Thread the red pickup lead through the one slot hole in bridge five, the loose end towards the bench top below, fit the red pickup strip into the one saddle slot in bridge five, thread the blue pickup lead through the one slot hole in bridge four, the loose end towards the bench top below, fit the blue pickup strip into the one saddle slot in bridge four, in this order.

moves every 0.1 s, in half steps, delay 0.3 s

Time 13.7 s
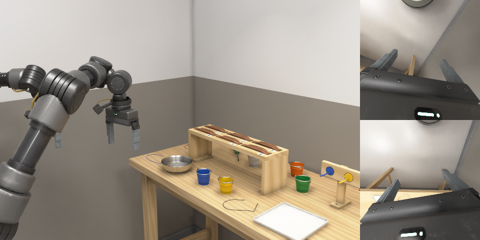C515 R451607563500600500422500563110e422547506 L368623620500600500422500563110e306556612

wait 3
Re511494495 Le499496506
hold
R500502500e522488490 L500502500e498492514
Re525486487 Le499490516
Re530482487 Le498486518
Re530482487 Le498486518
Re530480487 Le498486518
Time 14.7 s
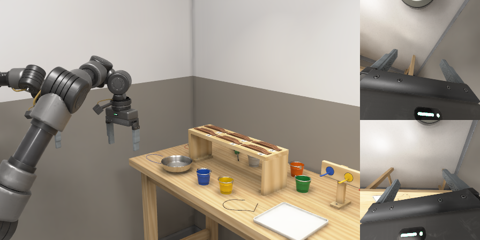C515 R451607563500600500422500563110e424546505 L368623620500600500422500563110e306555613

Re531478488 Le499482520
Re532478490 Le501482522
Re534476489 Le501480522
Re533476491 Le502480523
Re531476493 Le502480523
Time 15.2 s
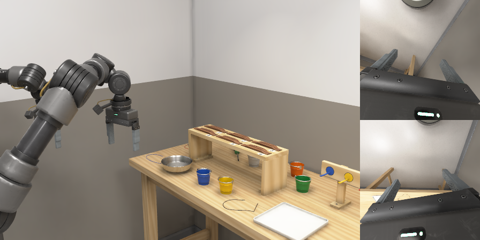C515 R451607563500600500422500563110e431542503 L368623620500600500422500563110e306552617

Re530476494 Le502480520
Re528476495 Le504480519
Re528476498 Le504478519
Re528476498 Le505480518
Re526476499 Le505478518
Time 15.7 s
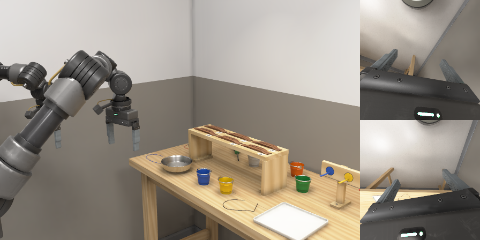C515 R451607563500600500422500563110e438536501 L368623620500600500422500563110e306547622

Re524476500 Le505482518
Re523476501 Le508488521
Re521476502 Le508500526
Re521476502 Le508508529
Re519478503 Le508510529
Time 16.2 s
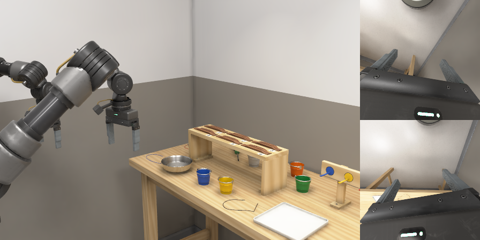C515 R451607563500600500422500563110e444530500 L368623620500600500422500563110e308542627

Re519478503 Le508510526
Re518478505 Le509508523
Re516476506 Le508504519
Re516476506 Le507502517
Re513480505 Le506500513
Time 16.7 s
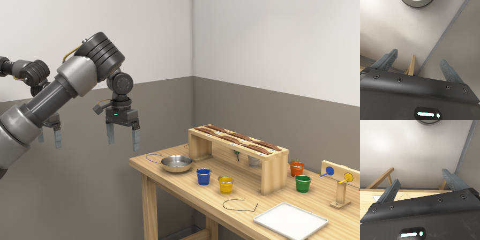C515 R451607563500600500422500563110e449525501 L368623620500600500422500563110e310543633

R500498500e512484504 Le505500511
Re510488503 L500498500e503500508
Le502498506
hold
R500498500e503494500 Le501496502
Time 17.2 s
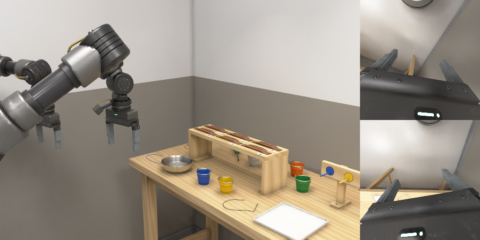C515 R451607563500600500422500563110e453520503 L368623620500600500422500563110e312543637

hold
hold
hold
hold
R488494511516474501460e524516471 L498492514500518500460e493476497
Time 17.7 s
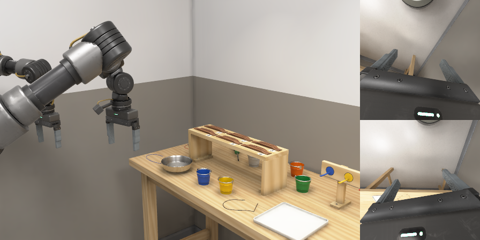C515 R451607563500600500422500563110e454518503 L368623620500600500422500563110e312543637

R478490520533450501460 L493486529500538500460e489456491
R472488522543434499460 L493482539500550500460e482438485
R472488522545432498460 L495482538500552500460e486440483
R468486525547432494468 L493482539500552500460e488456486
R470486526546434489500 L493482542500552500460e487472492
R470486526547438484500 L493484542500550500460e483482497
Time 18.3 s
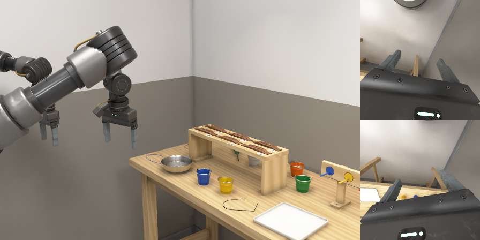C515 R448606566498599516409492541091e459521495 L368621624500600500436500577087e310537636

R471486528548438481500 L493484542502550499472e488484496
R470488523550442477500 L494486541502550499500e490486497
R472492522552444473500 L493490539500552500500e493488497
R472494522553446470500 L494492541500552500500
R474500523554450465500 L493496542500552500500
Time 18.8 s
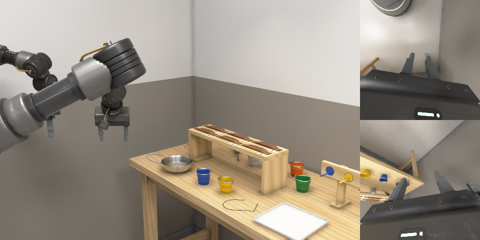C515 R441603572490587548401497485067e465528480 L366617634500600500473500596022e307529634

R474504523554454462500 L493500542500550500500
R475508520556456458500 L493504542500550500500
R475508517557460455500 L493506542502550499500
R477510516556466454500 L492510540502552499500
R475510517556470451500e509588489 L493512542500552500500
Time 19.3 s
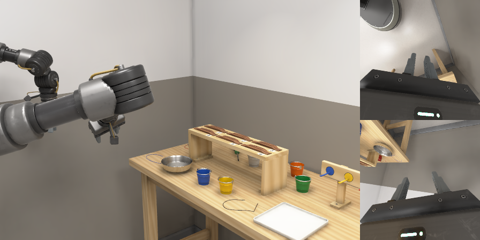C515 R435602578483564575420535451059e471542470 L365616643500600500515500599022e306527634

R474510518558474447500e507590493 L493512542501552502500e505518507
R475510517560478446500e503594500 L493512542501550502500e504524509
R477510516560482446500 L493514542500550500500
R479508515560486446500 L493514542500552500500e502518506
R476508512556490448500 L493512539502548499500e503516505
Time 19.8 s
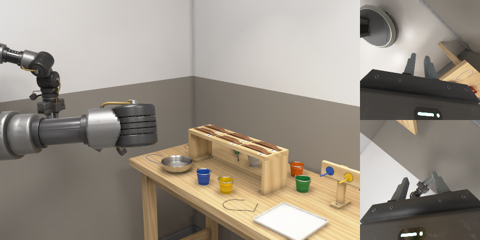C515 R429604582479534592457581460059e474562466 L363618653500600500554500584022e306529634

R483506507540496462500 L496506525502534499500e501512504
hold
hold
hold
hold
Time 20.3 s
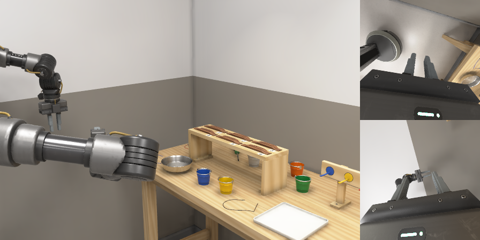C515 R424606585476502597499600498059e473583469 L362621662500600500581500558022e307533636

hold
R500502503
hold
R498500501
hold
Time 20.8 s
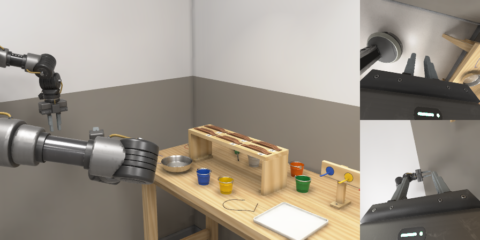C515 R424606585476500597500600500059e473584469 L362621662500600500582500557022e307533636

hold
B502500500
B506500499
B513500497
B520500494
B527500493
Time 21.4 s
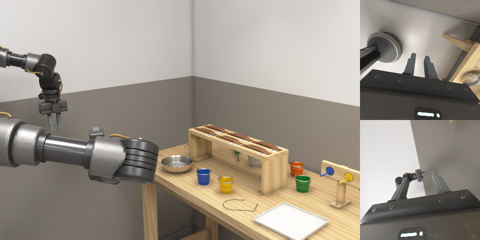C515 R424606586476500597500600500059e473584470 L362621662500600500582500557022e307533636

B533500491
R501502502 B540500490
B546499488
B552499486
B556499486
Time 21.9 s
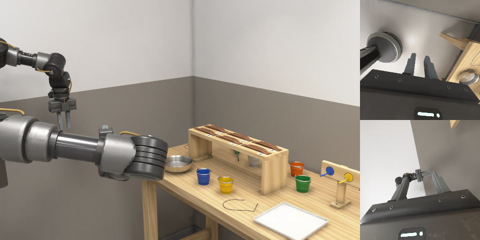C515 R432606592478500598500600500059e480584475 L372621670500600500583500555022e317533645

B561499486
B565499485
B569499483
B572499483
B574499481
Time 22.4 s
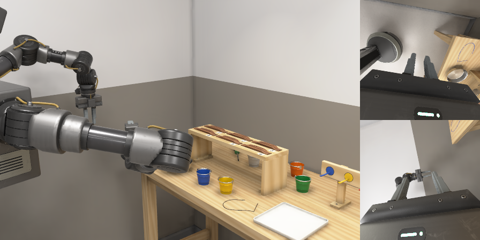C515 R455606607483500599500600500059e496584488 L398621688500600500586500551022e342533666

B576499481
L501502502 B575499481
B577499481
L500498500 B577498480
B575498481
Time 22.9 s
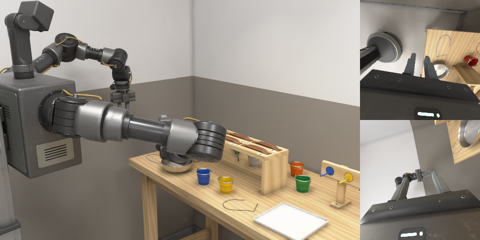C515 R486606627489500599500600500059e520584505 L435621711500600500589500546022e377533692

L502500499 B573499483
B571499485
B567499483
B565499483
B560499485
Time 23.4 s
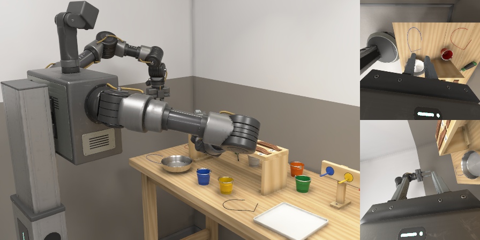C515 R520606645496500600500600500059e546584521 L475621732500600500592500539022e416533717

B554499486
B549499488
B543499490
B538499491
B532499493
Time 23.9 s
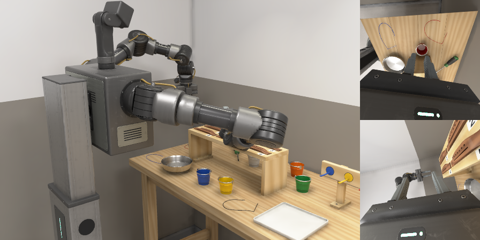C515 R550606658502500600500600500059e567584532 L509621748500600500594500534022e450533736

B524500496
B517500497
B511500497
hold
hold
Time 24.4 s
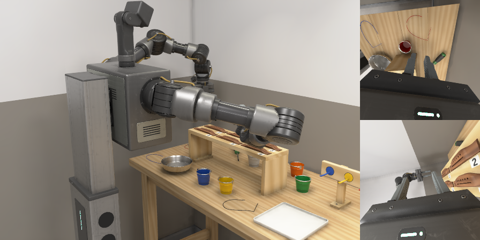C515 R567606665505500600500600500059e580584539 L529621756500600500595500531022e469533746

hold
hold
hold
L509518533
L514538561e526548502
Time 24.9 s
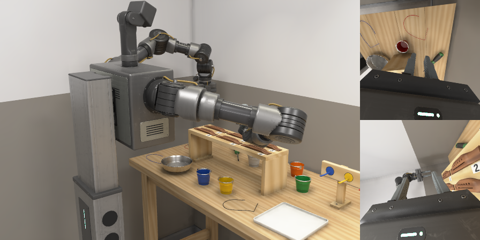C515 R568606665505500600500600500059e582584540 L531621757500600500595500531022e472533747

L515570570
L511594551500498500500
L506616533e526594509
L503626518
L501630512
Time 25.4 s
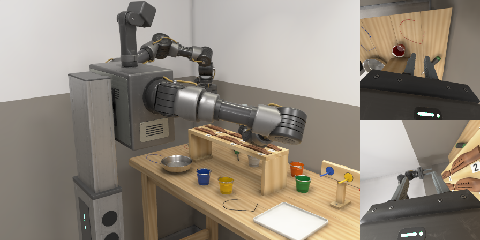C515 R568606665506500600500600500059e582584540 L534627765500600500595500531022e476541748

R498500501 L500632510e518604497
L501626509e520602491
L499614506
L500594503
L501566502
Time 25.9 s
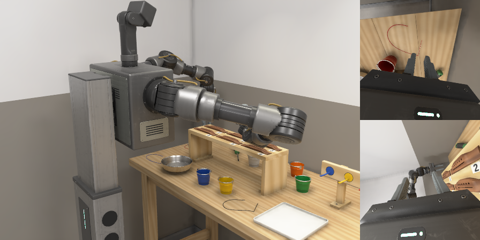C515 R568606665506500600500600500059e582584540 L535656770500600500595500531022e481563748

L502540499
L500518500
hold
hold
hold
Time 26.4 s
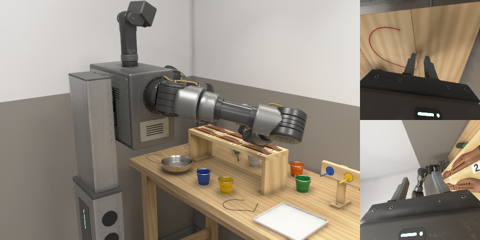C515 R568606665505500600500600500059e582584540 L535676771500600500595500531022e485579744

R500500497 L502500499
R500500500 L500504500
L500508500
L498510501
L500510500
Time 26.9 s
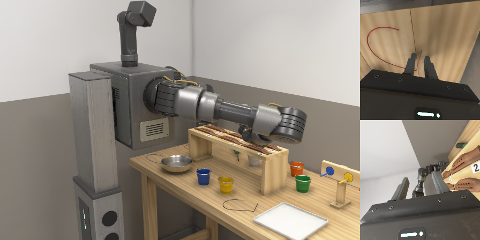C515 R568606665505500600500600500059e582584540 L535677771500600500595500531022e485580744

L500510500
L500508500
L498508501
L498510501
L500500500
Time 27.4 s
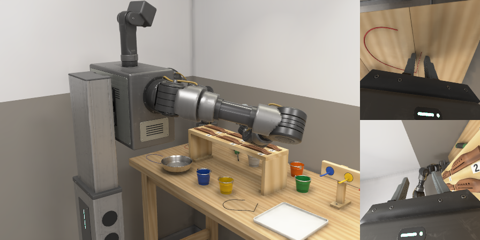C515 R568606665505500600500600500059e582584540 L535679771500600500595500531022e485581743

hold
hold
hold
hold
hold
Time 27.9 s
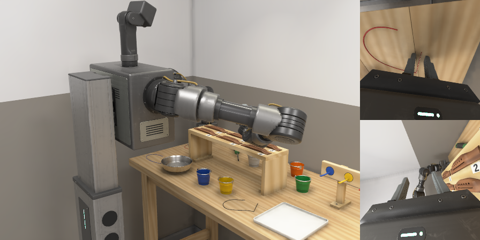C515 R568606665505500600500600500059e582584540 L535679771500600500595500531022e485582743

L500500503500500500493
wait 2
L500500500500500500494
hold
L500500500500500500497
hold
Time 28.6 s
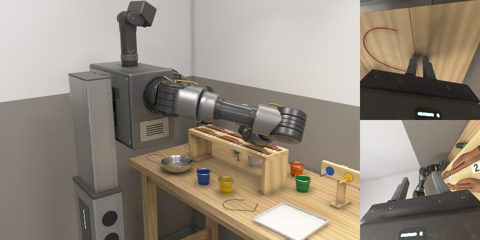C515 R568606665505500600500600500059e582584540 L535679771500600500595500531015e485582743

L500500500500500500497
hold
hold
hold
hold
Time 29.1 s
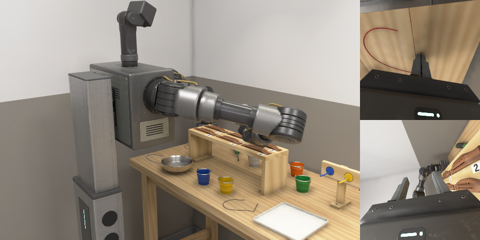C515 R568606665505500600500600500059e582584540 L535679771500600500595500531001e486582743

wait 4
R500498500 L500498500
R500488500e500488500 L500488500e500488500
R500472500e500472500 L500470500e500472500
R500452500e500454500 L500452500e500454500
R499442498e500446497 L499442498e500444503
R499438498e500444497 L499438498e498440504
R500442500e502446499 L500442500e498444504
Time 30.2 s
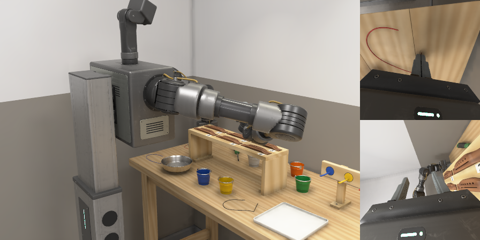C515 R569602666505500600500600500059e582582540 L535676771500600500595500531000e486580743

R500454500e500454500 L500454500e500454500
R498460501e501458502 L498460501e502458499
R498466501e500462503 L500466500e504464495
R500478500e500474503 L500478500e504478495
hold
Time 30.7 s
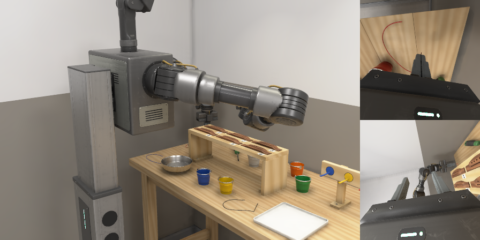C515 R568590665506500600500600500059e582569539 L535663771500600500595500531000e485567743

hold
L500500500
hold
hold
R494504499 L501448494494506495500
